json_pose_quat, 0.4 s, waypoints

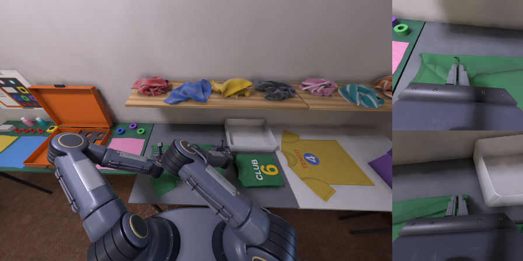R 556 -141 63, 81 -2 -59, -2 -100 0, 5. L 501 174 82, 80 -3 -60, -4 -100 0, 5. Base. Head 0 48. Camera 52 1 774, 67 0 -74, 0 -100 0
{"right": {"position": [0.556, -0.141, 0.063], "rotation": [0.004, 0.891, -0.010, 0.453], "gripper": 0.005}, "left": {"position": [0.501, 0.174, 0.082], "rotation": [0.007, 0.894, -0.017, 0.448], "gripper": 0.005}, "base": [0.000, 0.000, 0.000], "head": [0.002, 0.837]}

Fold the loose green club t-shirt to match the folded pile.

{"right": {"position": [0.550, -0.141, 0.056], "rotation": [0.004, 0.886, -0.009, 0.463], "gripper": 0.007}, "left": {"position": [0.500, 0.180, 0.084], "rotation": [0.003, 0.890, -0.009, 0.455], "gripper": 0.007}, "head": [0.005, 0.836]}
